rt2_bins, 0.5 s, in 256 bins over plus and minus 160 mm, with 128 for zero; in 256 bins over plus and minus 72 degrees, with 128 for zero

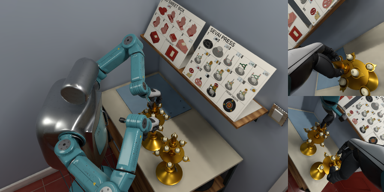R 408 -108 410, 0 0 -100, 62 78 0, 30, tips 15 15 107, 16 78 107, 6 43 74. L 423 132 351, 0 0 -100, -66 -75 0, 30, tips 15 -24 125, 24 -70 125, 7 -70 126. Base. Camera 415 -789 1347, -4 71 -71, 100 5 -1

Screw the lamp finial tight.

0 128 128 128 128 128 128 174 128 128 128 128 128 128 128 128 128 128 128 128 128 128 124 228 128 124 128 128 132 128 128 131 128 128 128 128
